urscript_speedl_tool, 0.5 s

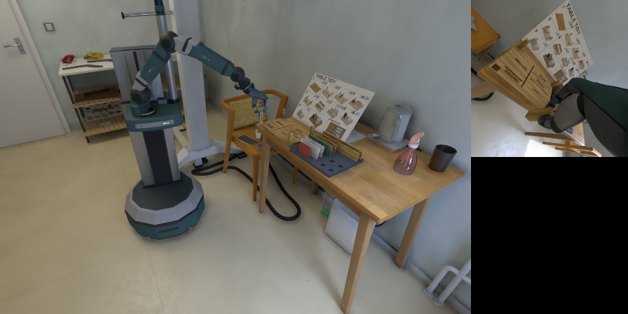R 126 572 1264, 8 95 -30, 97 -1 22, 5, tips 15 32 124, 16 59 125, 7 45 63. Base. Camera 1475, -1 56 83, 100 2 0

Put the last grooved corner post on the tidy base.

speedl(in_tool([0.185, 0.107, -0.054, -0.11, -0.01, -0.31]), a=5)
rq_move(255)
set_thumb([0.000, 0.000, 0.000])
set_index([0.000, 0.000, 0.000])
set_middle([0.000, 0.000, 0.000])
set_base([0.000, 0.000, 0.000])
